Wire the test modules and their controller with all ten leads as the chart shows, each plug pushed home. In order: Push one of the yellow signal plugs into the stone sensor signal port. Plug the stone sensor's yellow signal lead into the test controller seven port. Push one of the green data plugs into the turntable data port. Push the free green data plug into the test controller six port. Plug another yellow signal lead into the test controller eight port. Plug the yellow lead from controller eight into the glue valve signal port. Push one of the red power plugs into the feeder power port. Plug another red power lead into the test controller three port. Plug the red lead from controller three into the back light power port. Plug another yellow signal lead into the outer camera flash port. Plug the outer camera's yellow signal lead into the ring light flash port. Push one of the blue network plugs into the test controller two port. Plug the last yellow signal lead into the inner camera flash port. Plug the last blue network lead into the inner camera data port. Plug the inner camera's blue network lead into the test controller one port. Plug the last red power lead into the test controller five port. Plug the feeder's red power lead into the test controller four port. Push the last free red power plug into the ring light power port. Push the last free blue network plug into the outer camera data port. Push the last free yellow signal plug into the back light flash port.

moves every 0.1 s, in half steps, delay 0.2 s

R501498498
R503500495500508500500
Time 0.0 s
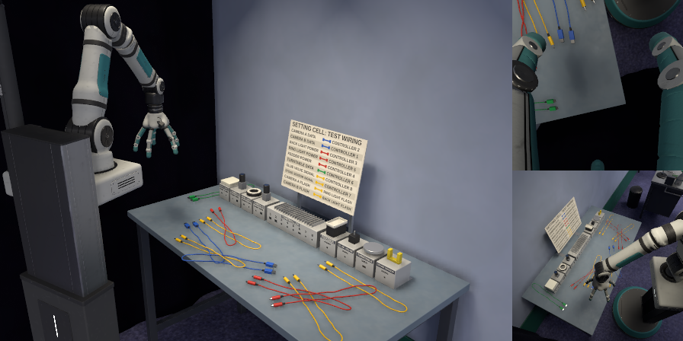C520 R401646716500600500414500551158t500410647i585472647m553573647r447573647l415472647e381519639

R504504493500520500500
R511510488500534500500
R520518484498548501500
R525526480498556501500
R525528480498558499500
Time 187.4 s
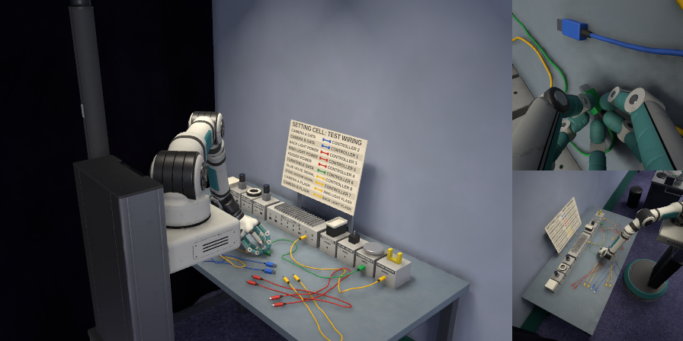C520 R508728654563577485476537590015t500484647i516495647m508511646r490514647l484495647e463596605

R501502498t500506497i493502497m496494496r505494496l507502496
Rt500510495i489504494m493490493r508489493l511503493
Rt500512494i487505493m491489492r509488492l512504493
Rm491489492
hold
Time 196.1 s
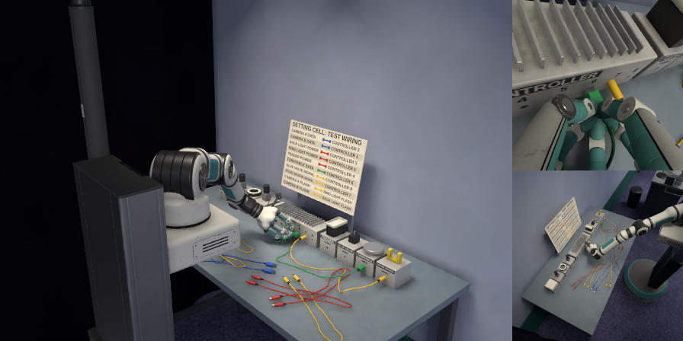C520 R535722678583555493469536412007t500489646i507498644m507510647r492509647l493498645e469627600

R500498500509476481500
R500498500512472478500r510488491
R502498499512470478500
R502498499510470478500
R502500501511470480500
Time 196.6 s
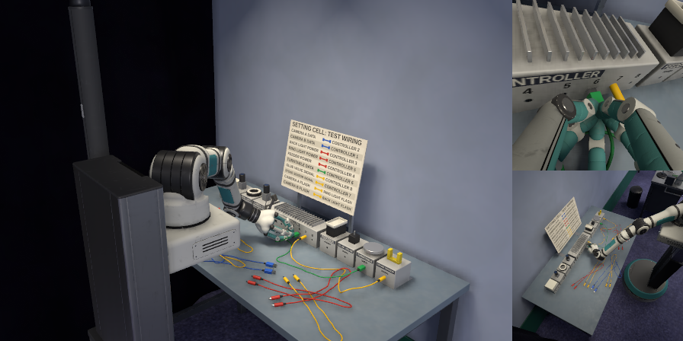C520 R534722677589546506484543411008t500490646i507499644m507510647r491510647l493498644e468622602

R506498507509480487500
R509496510
R512494511
R515494514
R514496512
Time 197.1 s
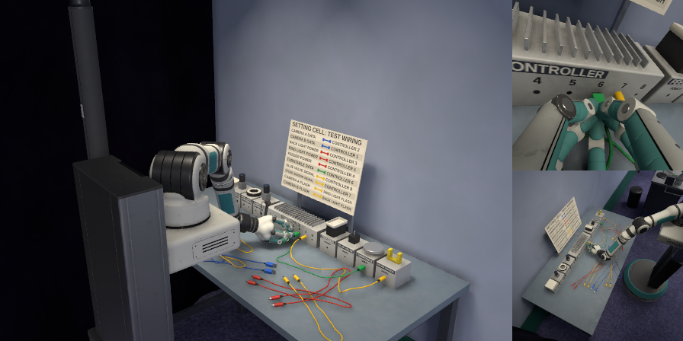C520 R534723678591533525506549413008t500490646i507499644m507511647r491510647l493498644e468619603

R512494513
R513494515
R512494513l510502494
R509494508
R502496501
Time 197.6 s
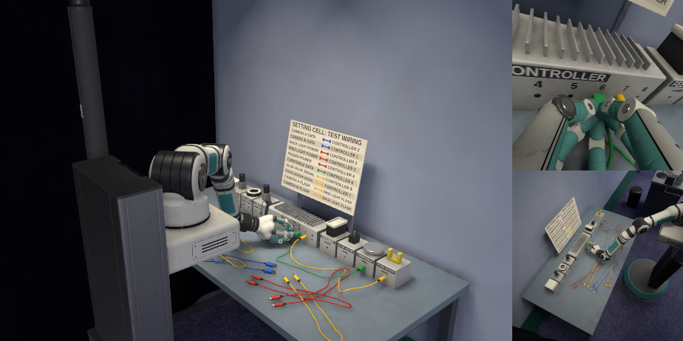C520 R535722678591533524505549413008t500490646i506499644m507511648r491510647l493499644e469620602

R499496498
R496496495
hold
R497496497
hold
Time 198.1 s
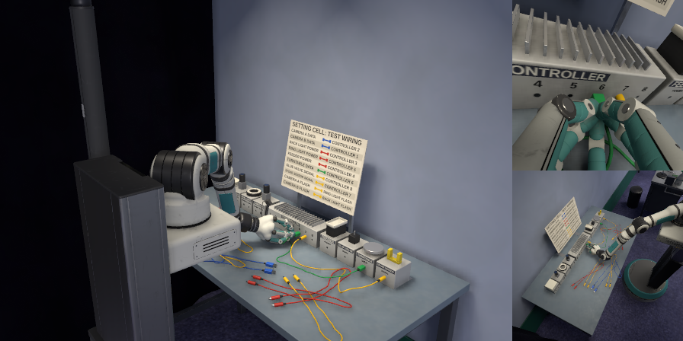C520 R535722678591533525506549413008t500490646i506499644m507510647r491510647l493499644e469619603

hold
R499496498501502504500t500507496i493501496m491489492r509490492l508502495
R501496498502506508500t500500498i501499499m497496495r504497495l500499498
R504496499503508510500t500492500i511496502m503504498r498505499l490496501
R504496499503508511500t500490500i514495502m505507499r496508500l487495502
R503496497503506511500i512496503r495508501
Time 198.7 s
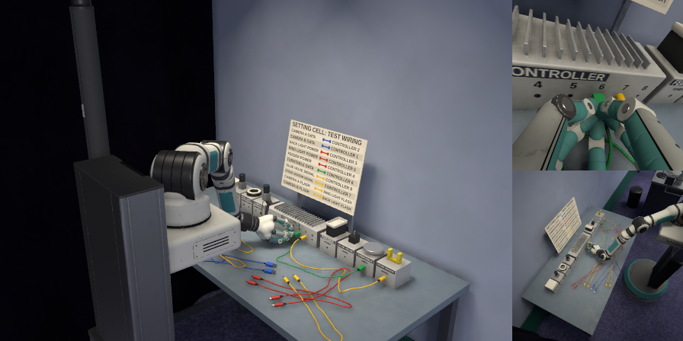C520 R535722678590535524504550414008t500489646i507498644m508510647r491510647l493498644e469618603

R503494497503506510500r495507501
R502496499502506508500r497506501
R500496500502506508500r498504501
R498494501502504506500
R493488504502502506500
